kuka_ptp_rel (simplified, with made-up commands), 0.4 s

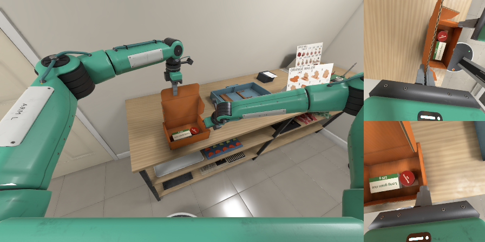R joints 103 38 -125 110 -115 47 -115, 613 -158 957, 40 14 -91, 34 -94 0, 0. L joints 101 13 -97 65 103 -91 -18, 699 36 1134, -3 -1 -100, -94 -35 3, 2. Torso joints 703. Base. Head 0 46. Camera 137 -1 1496, 70 0 -72, 0 -100 0

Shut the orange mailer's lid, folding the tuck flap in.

R: PTP_REL {A1 -0.72, A2 -0.39, A3 -0.07, A4 -0.97, A5 -0.10, A6 -0.48, A7 -0.27}
L: PTP_REL {A1 1.10, A2 0.90, A3 -1.50, A4 4.82, A5 -4.57, A6 3.10, A7 3.49}
L: GRIP(0.0)
SET_torso({t1 -0.8})
